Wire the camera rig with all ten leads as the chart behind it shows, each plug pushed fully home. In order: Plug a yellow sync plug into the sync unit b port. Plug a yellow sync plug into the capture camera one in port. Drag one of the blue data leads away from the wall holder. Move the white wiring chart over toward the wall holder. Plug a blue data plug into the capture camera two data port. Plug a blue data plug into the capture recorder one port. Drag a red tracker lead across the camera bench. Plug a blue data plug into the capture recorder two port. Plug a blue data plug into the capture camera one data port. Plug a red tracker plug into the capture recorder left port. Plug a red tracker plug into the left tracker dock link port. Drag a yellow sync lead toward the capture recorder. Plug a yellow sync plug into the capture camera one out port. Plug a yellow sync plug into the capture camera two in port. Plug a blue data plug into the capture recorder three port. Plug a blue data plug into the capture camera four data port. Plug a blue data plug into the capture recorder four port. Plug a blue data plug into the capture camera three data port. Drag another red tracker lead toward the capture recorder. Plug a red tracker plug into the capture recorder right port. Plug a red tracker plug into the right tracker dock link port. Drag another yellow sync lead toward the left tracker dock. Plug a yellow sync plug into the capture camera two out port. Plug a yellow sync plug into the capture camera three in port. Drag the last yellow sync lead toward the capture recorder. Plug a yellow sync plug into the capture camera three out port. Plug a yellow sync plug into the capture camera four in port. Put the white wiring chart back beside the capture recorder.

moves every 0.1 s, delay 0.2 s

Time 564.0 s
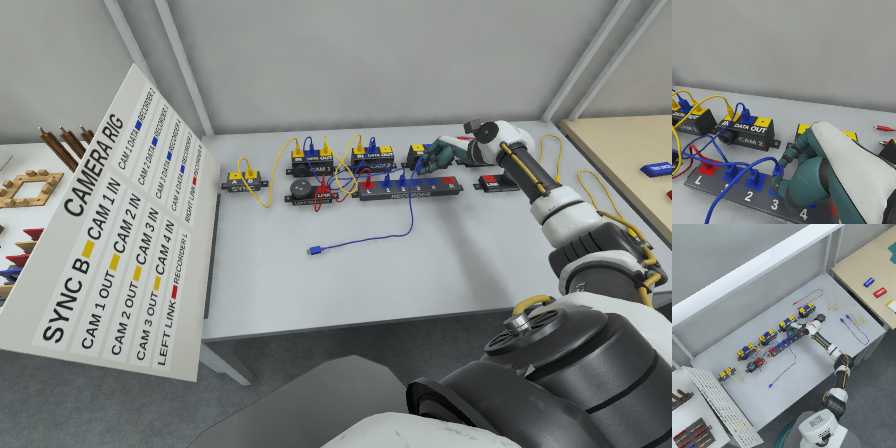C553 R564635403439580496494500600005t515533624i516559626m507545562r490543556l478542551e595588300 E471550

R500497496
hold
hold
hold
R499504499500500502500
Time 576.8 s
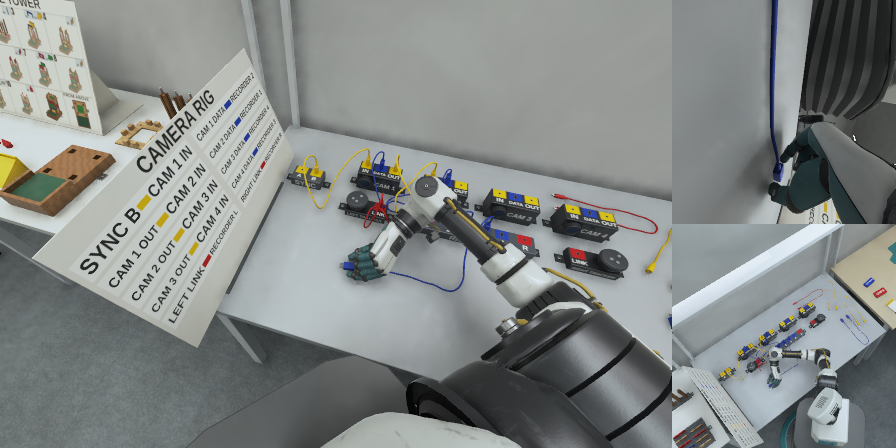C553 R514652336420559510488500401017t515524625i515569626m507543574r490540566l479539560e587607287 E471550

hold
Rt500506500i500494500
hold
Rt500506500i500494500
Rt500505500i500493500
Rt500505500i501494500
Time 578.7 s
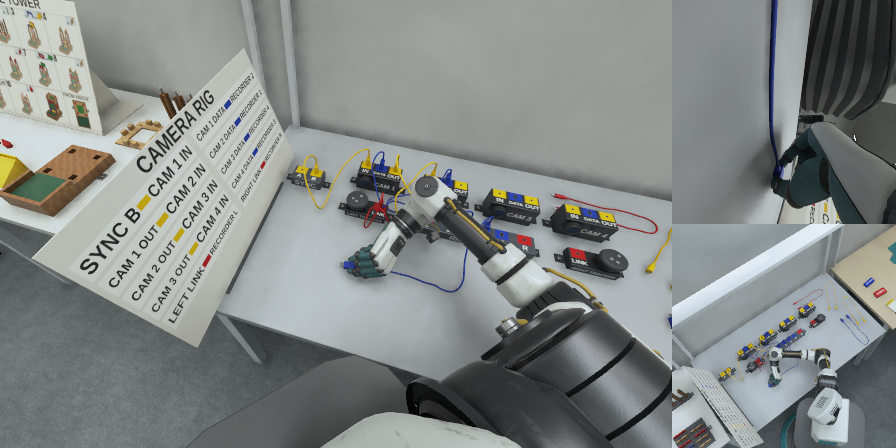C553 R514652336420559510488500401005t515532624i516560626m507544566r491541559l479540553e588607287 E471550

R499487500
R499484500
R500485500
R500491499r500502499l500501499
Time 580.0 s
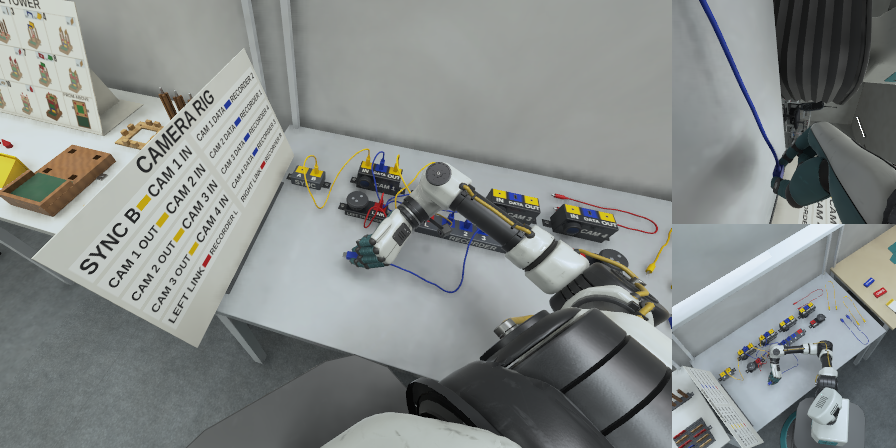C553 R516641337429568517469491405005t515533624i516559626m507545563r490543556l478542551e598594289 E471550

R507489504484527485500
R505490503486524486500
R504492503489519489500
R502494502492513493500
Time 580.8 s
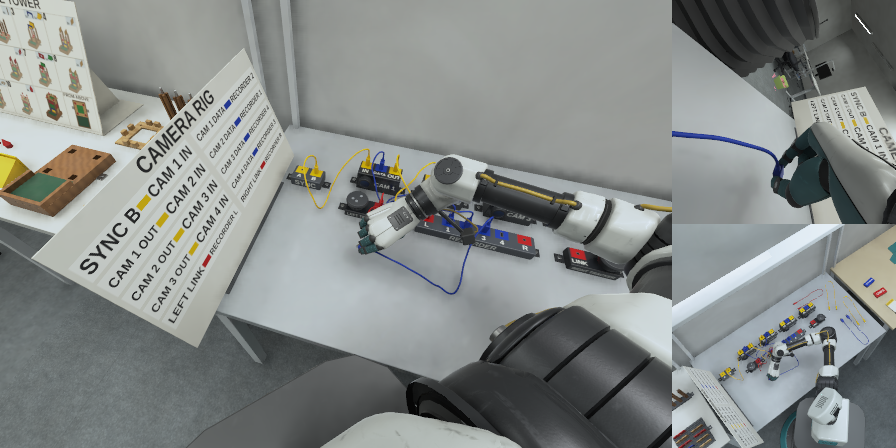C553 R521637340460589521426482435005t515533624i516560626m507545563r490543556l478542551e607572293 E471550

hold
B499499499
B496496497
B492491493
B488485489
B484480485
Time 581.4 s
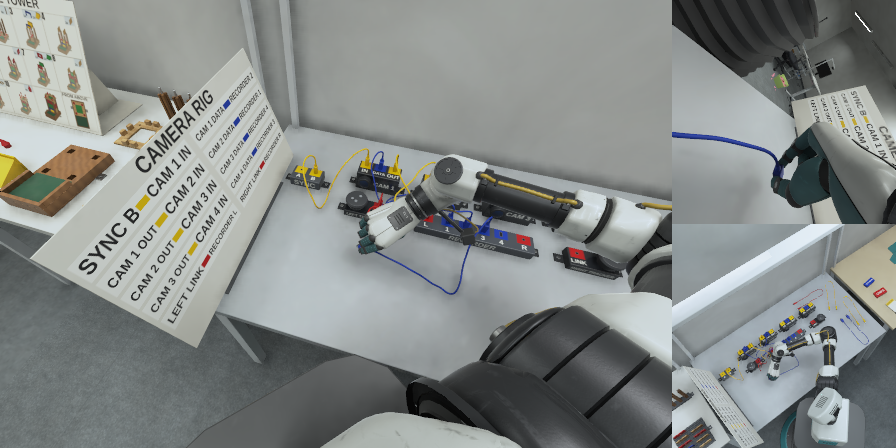C553 R521637339460589520426482435005t515533624i516560626m507545563r490543556l478542551e609572292 E471550

B480476482
B477473480
B474469477
B472467475
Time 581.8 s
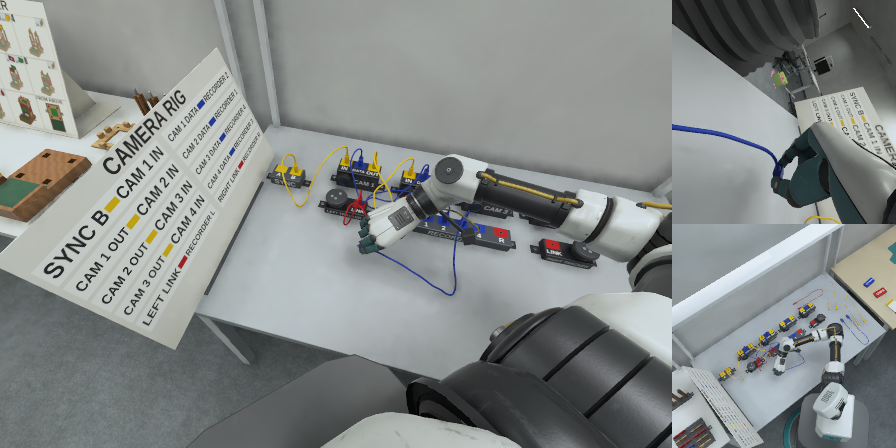C553 R521637340460589521426482435005t515533624i516560626m507545563r490543556l478542551e610571291 E471550

B471466474
B470466474
B470465473
B471466474
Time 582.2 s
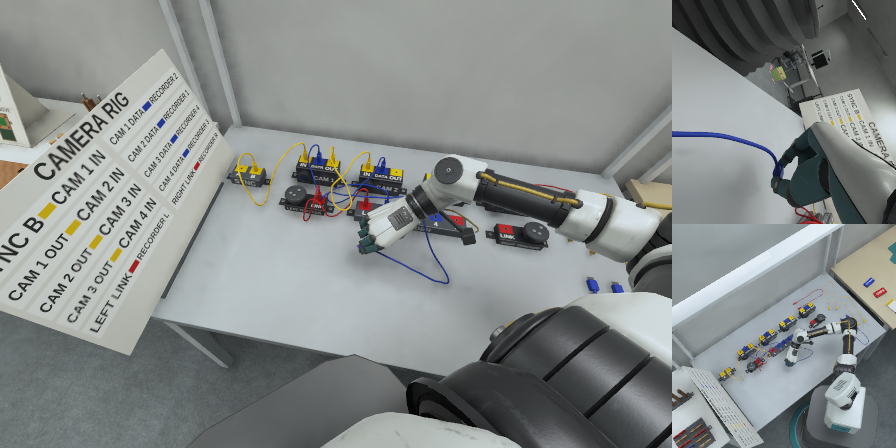C553 R521637340460589521426482435005t515533624i516560626m507545563r490543556l478542551e610572291 E471550

B472468475
B474470477
B477473479
B480476482
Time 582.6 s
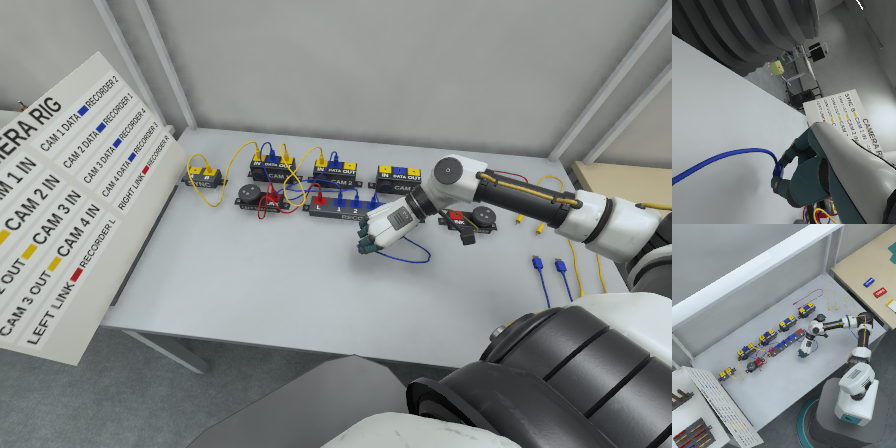C553 R521637339460589521427482435005t515533624i516560626m507545563r490543556l478542551e607572293 E471550

B483481485
B488485489
B492490493
hold
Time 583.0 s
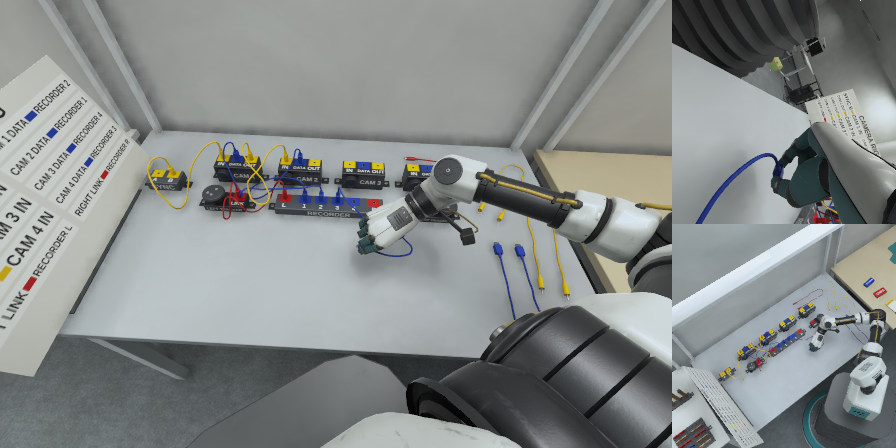C553 R520637339460589521427482435005t515533624i516560626m507545563r490543556l478542551e607572292 E471550

hold
hold
hold
hold
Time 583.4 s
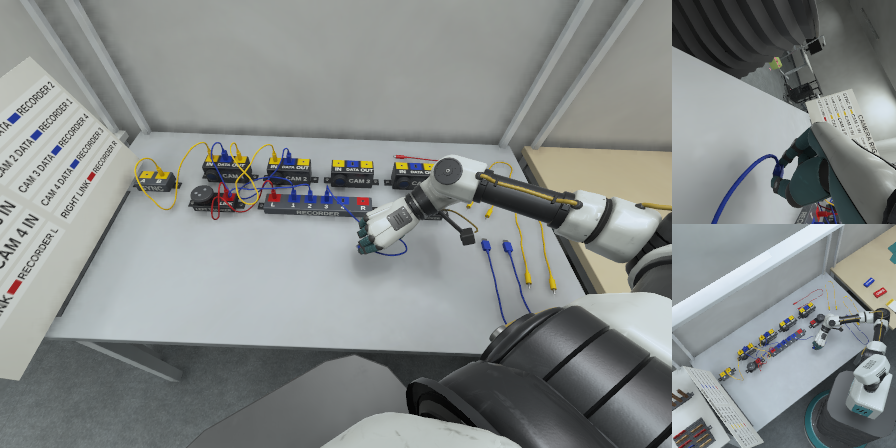C553 R521637339460589521427482435005t515533624i516560626m507545563r490543556l478542551e607572293 E471550

hold
hold
hold
hold
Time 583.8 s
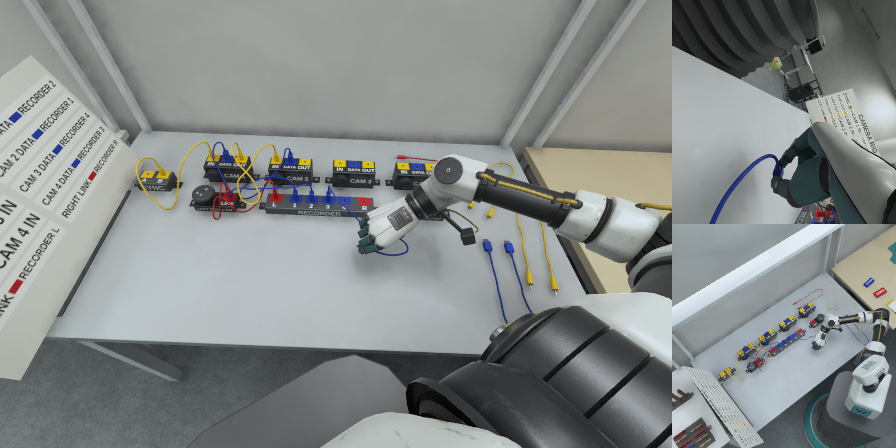C553 R521637340460589521427482435005t515533624i516560626m507545563r490543556l478542551e607572293 E471550

R499488502499502500500
R499477506497504499500
R499467515494509498500
R497466522491513498500
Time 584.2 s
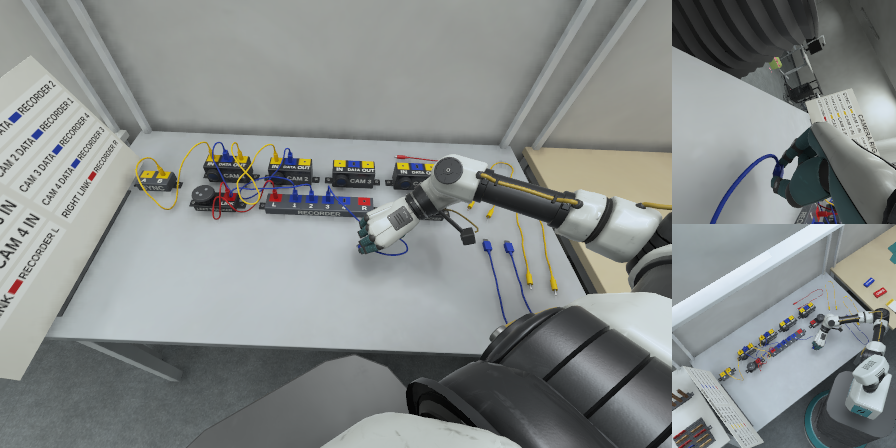C553 R521635340460589520426481436005t515533624i516560626m507545563r490543556l478542551e607566295 E471550

R497467530488518497500
R497470532486521497500
R498472534485522497500t502515495i503484494
R498473534485523497500t502513496i503486495
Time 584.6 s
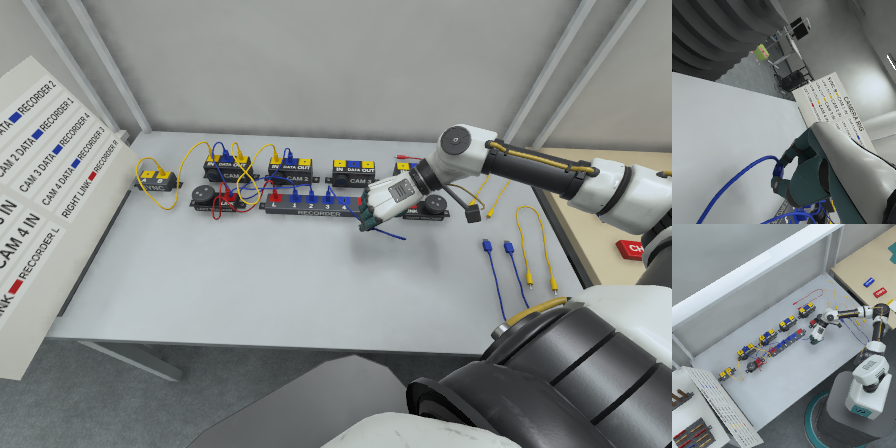C553 R521623349466593515415477453005t515533624i516560626m507545563r490543556l478542551e606567297 E471550

R497473535484524497500i502486495
R498473534484525496500
R499472533484526497500
R501472531486526497500t502515495i503485494
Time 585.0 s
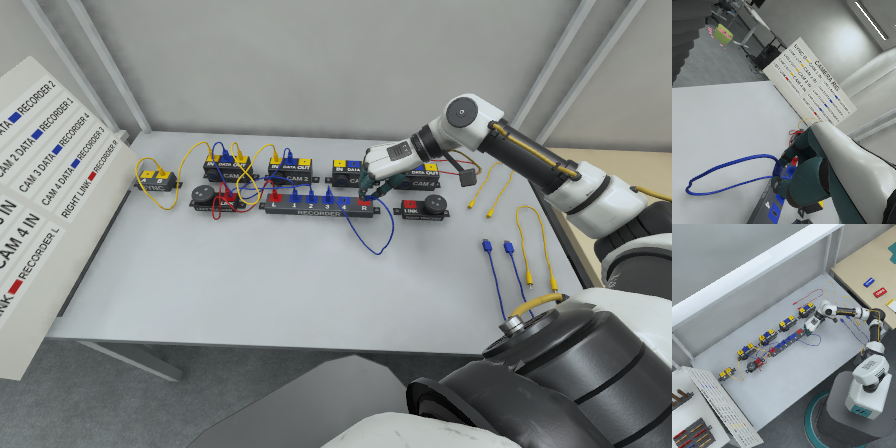C553 R521613362473596505404474486005t515533624i516559626m507545563r490543556l478542551e599580301 E471550

R503471530486527498500t501514496i502487495r500500499
R504470530486529499500
R506469529487530500500
R507468528488531500500t502515495i503485495
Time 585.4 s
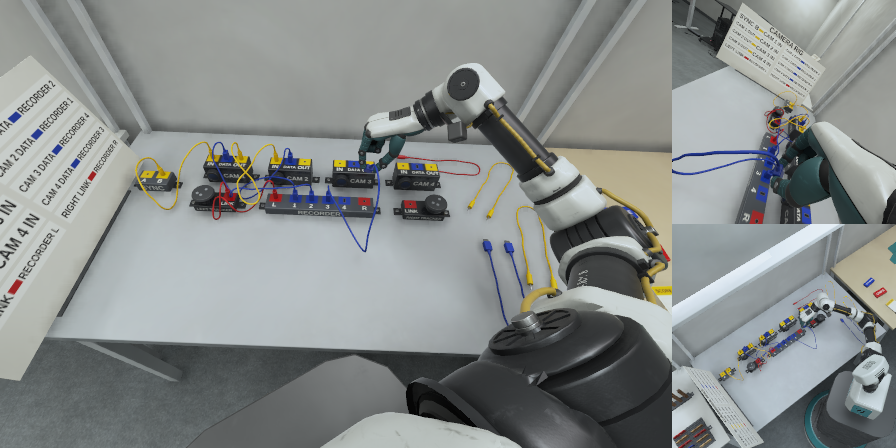C553 R522603374476597494406478525005t515533624i516559625m507545563r490543556l478542551e592584306 E471550

R508468527488531501500t502518494i503482494
R508468526488531503500t503521493i504480492
R509467526488532505500t503518494i503481493m500501499
R509468526489533506500t502515495i501485494
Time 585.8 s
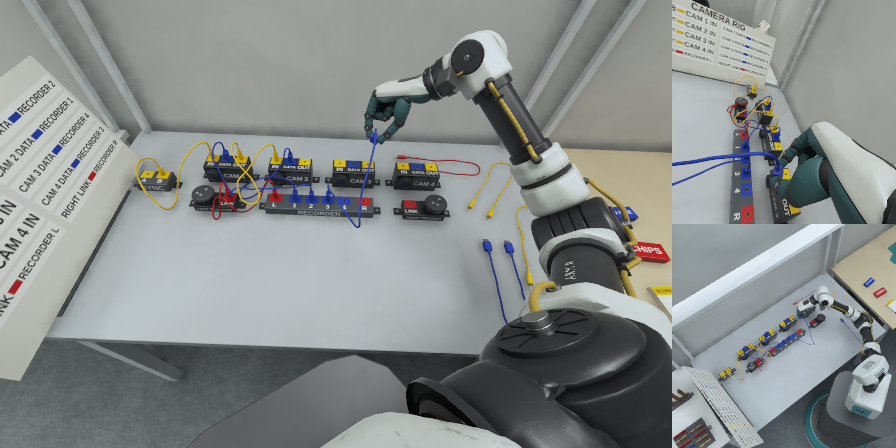C553 R525591385471595488424485563004t515533624i516559626m507545563r490543556l478542551e587584311 E471550

R509468526489533507500t503517494i500482493
R509469525490533509500t502515495i501485494
R511470524490533510500t503518494i503482493
R514474525491532511500t503521493i503480492
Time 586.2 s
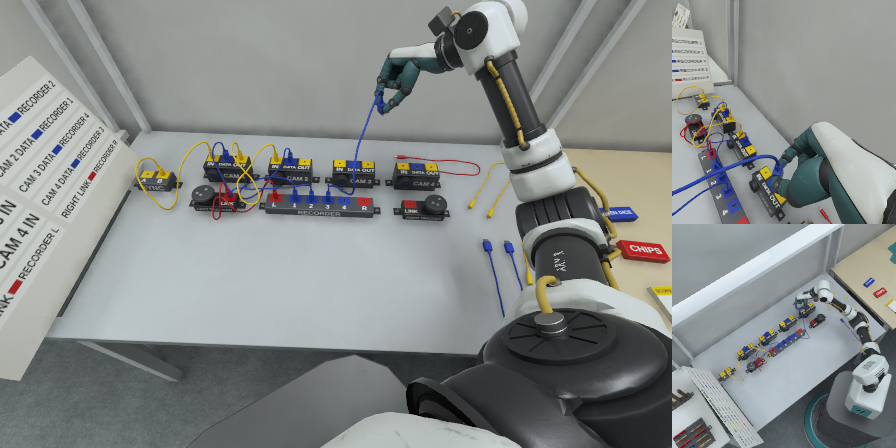C553 R528579395458590489459492591005t515533624i516559626m507546562r490543556l478542551e581583316 E471550

R524486530493527510500t503523491i503477490
R533502533495520508500t504526490i505475489
R541518533497512504500t504524491i502476489
R543529530t506520493i499478491
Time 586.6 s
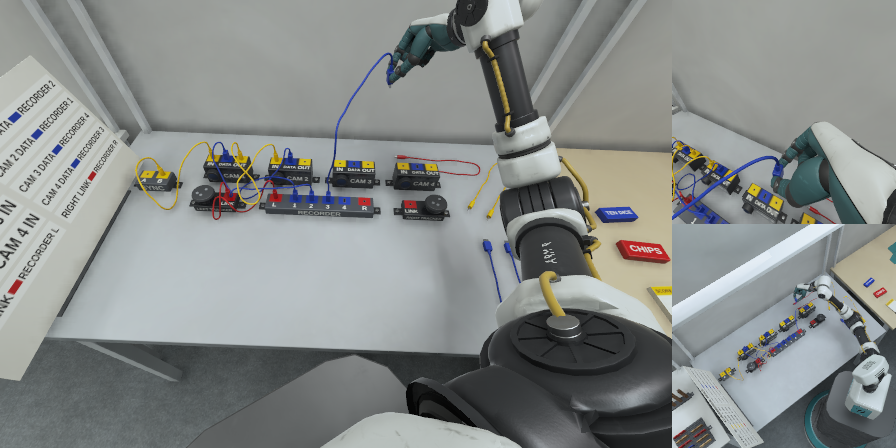C553 R535572407443582499498500600004t514534624i522559626m507546562r490543556l478542551e577581319 E471550

R540539521t506523492i504478491
R536545511t505526490i505475489
R531551501t504528488i505472487
R527553493
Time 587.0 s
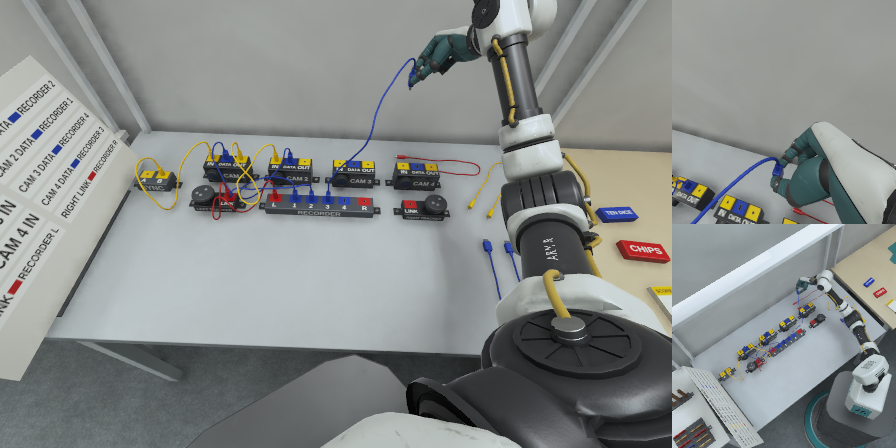C553 R551584417441581501505502600004t516533624i517559626m507546562r490543556l478542551e580581318 E471550

R522557487
R517557484t503525490i505475489
R510553483t502521492i504479491
R505547484t501513496i502486495l500500499
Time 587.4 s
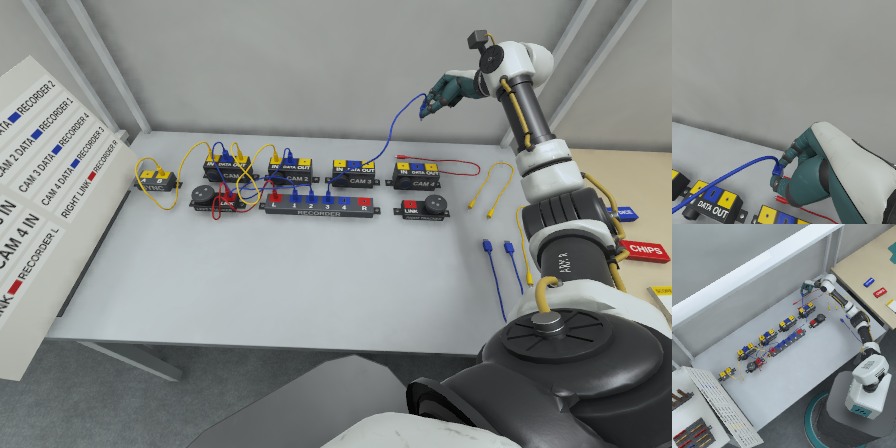C553 R561606415441581502505501600004t517534624i516559626m507546562r490543556l478542551e589584309 E471550

R502538487
R500528490i502486495
R500515494
hold
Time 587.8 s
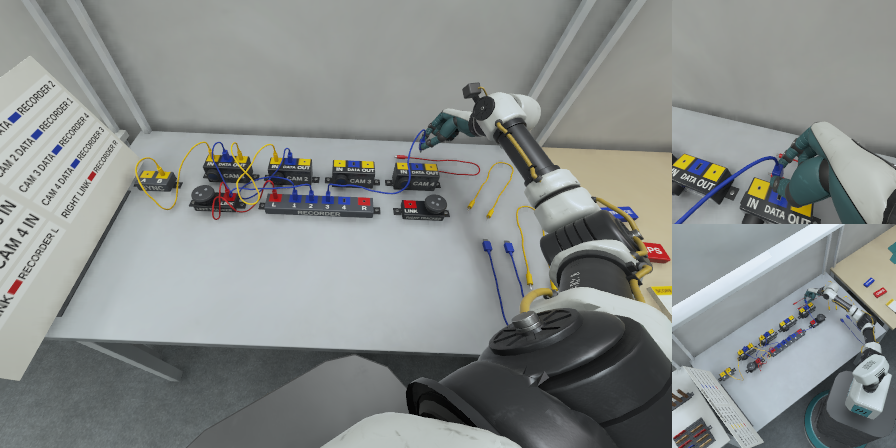C553 R563624410441581502505501600005t516533624i516559626m507546562r490543555l478542550e592587303 E471550

hold
R499498498
hold
hold
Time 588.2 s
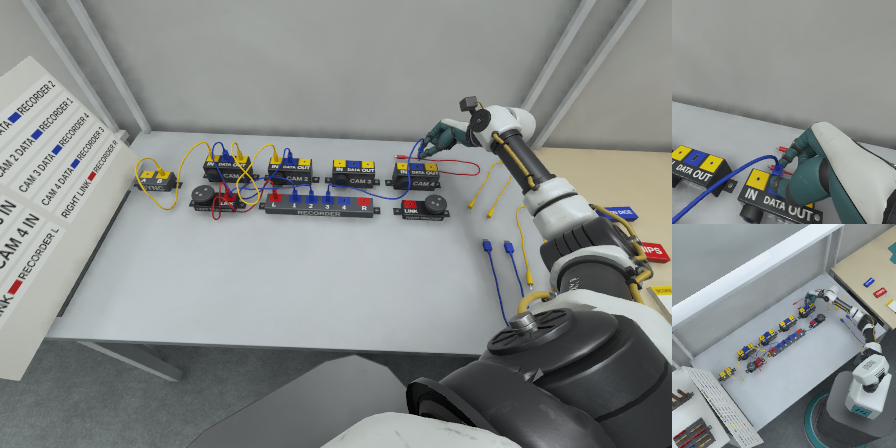C553 R563626410441581502505501600005t516533624i516559626m507546562r490543555l478542550e592588303 E471550

hold
R501504498502499502500
R502509498504498504500
R502512498
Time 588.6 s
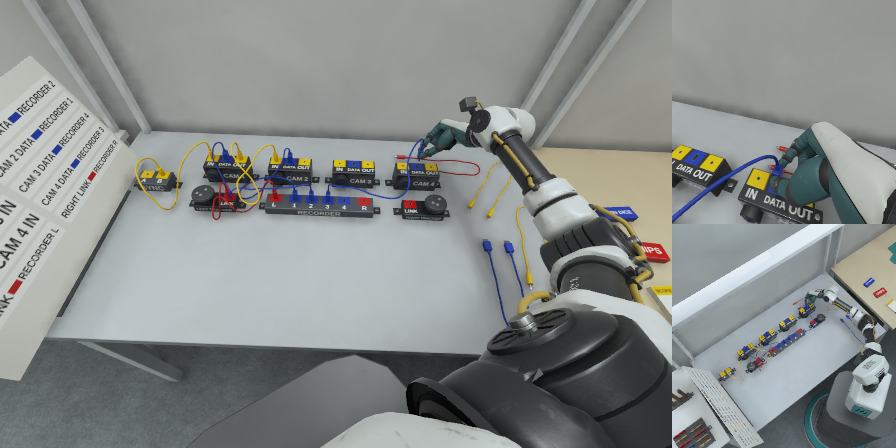C553 R563627409441581502505501600005t516533624i516559626m507546562r490543555l478542550e593588302 E471550

R500508498
R499506498
R499505498
R499504499
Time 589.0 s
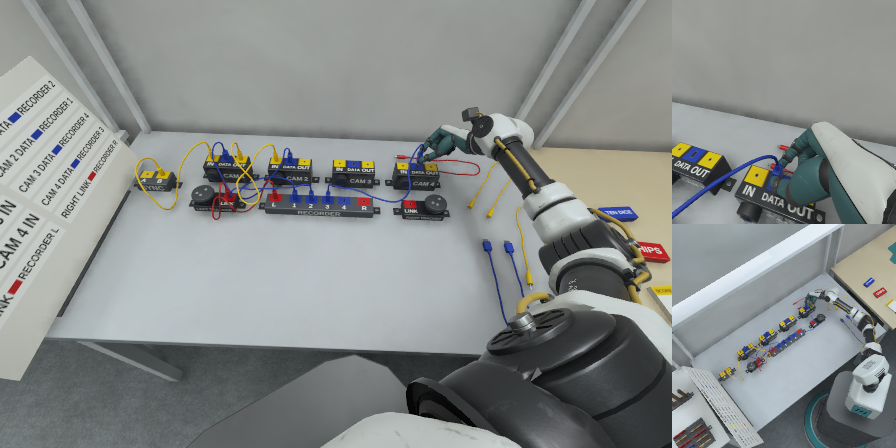C553 R564631409439579503503498600005t516533624i516559626m507546562r490543555l478542550e592589302 E471550

hold
R500500498t500514496l500500501
R500500498
Rt500515495i503485495
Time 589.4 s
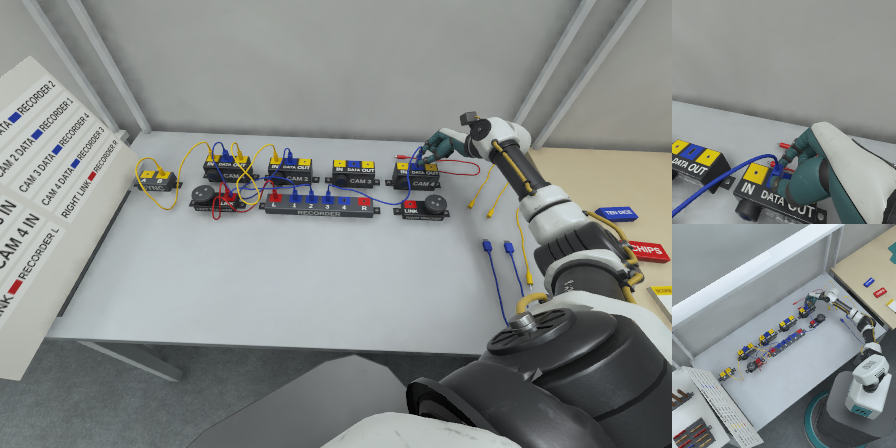C553 R564633410439579503503498600005t516533624i516559626m507546562r490543555l478542550e591590302 E471550

Rt501518494i503483494l501500500
Rt501521493i503480492
Rt501523491i503477490
Rt502526490i505475489
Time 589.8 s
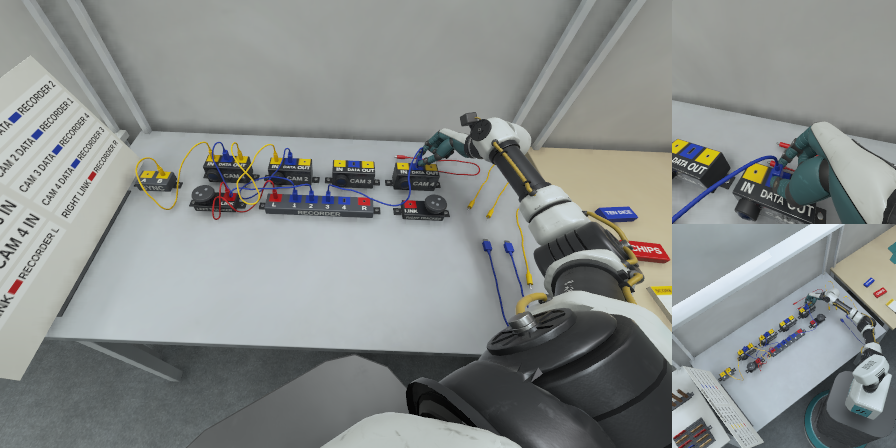C553 R564633410439579503503498600005t516533624i516559626m507546562r490543555l478542551e591590302 E471550

Rt502528488i503472486
R499499499t503529488i503471486
R499502499i505471486
R499504499
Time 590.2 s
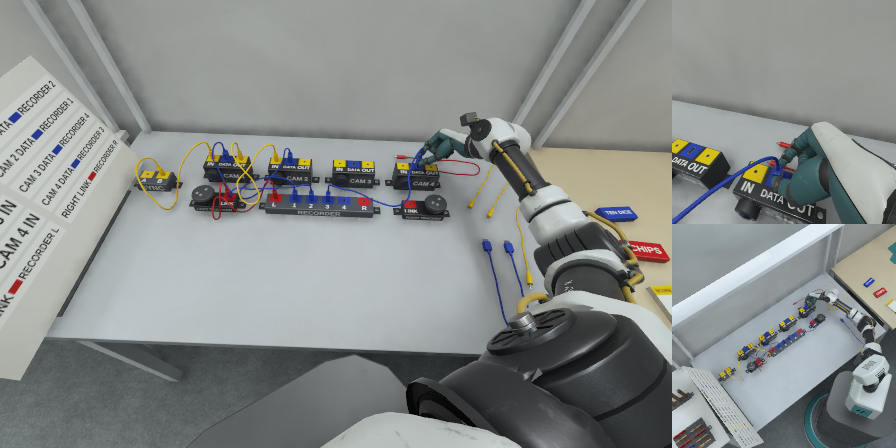C553 R564633410439579503503498600004t515533624i517559626m507546562r490543555l478542551e591590302 E471550

R499506498t504529487
R499506498t503529487
R499506498
hold
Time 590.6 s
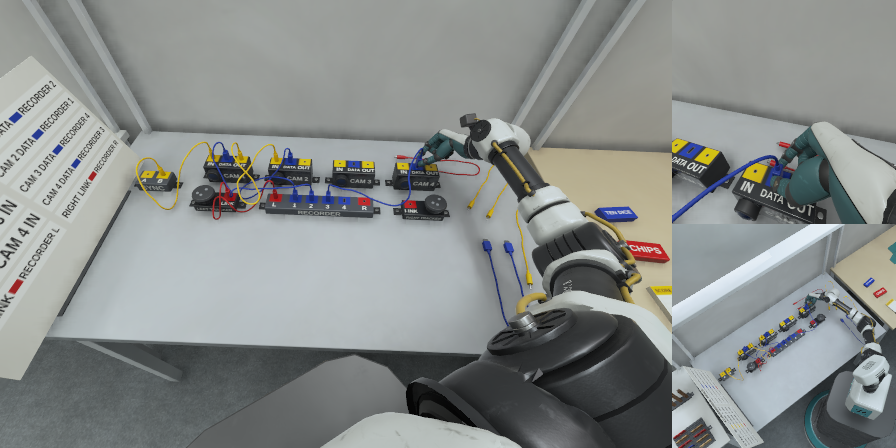C553 R564634410438579504503498600004t516534624i516559626m507546562r490543555l478542551e591591303 E471550

hold
hold
R499507498t501530487i505469484
R499509498t502532486i506468483
R498510498
